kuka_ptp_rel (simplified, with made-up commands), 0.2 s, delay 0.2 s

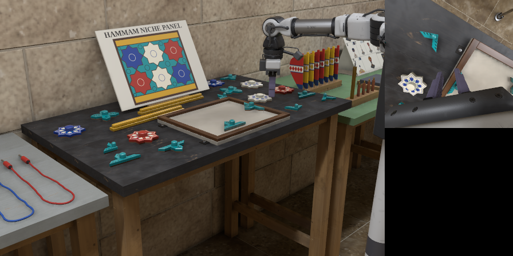R joints 36 99 -97 73 -79 86 -26, 859 5 71, 0 0 -100, -88 47 0, 28. Torso joints 618. Base. Camera -509 761 504, 89 -30 -34, -33 -94 -2

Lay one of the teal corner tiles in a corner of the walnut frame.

PTP_REL {A1 3.49, A2 -0.26, A3 -0.58, A4 1.69, A5 -0.05, A6 -0.68, A7 2.73}
